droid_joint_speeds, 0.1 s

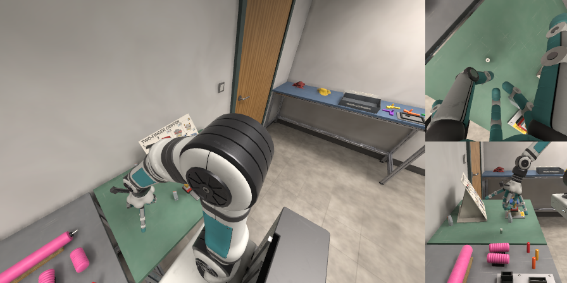R joints -6 -7 142 -1 24 112, 454 40 140, 35 3 -94, -25 -96 -12, 25, tips 0 -20 147, 113 -36 129, 12 16 147, -12 17 147, -113 -36 129. Torso joints 673. Base. Camera -8 118 771, 47 -63 -63, -80 -60 0

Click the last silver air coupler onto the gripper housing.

[-0.19, 0.48, 0.06, -0.31, -0.66, 0.45, 0.84, 0.000, 0.000, 0.000, 0.000, 0.000, 0.000, 0.000, 0.000, 0.000, 0.000, 0.000, 0.000, 0.000, 0.000, 0.000, 0.000, 0.000, 0.000, 0.00]
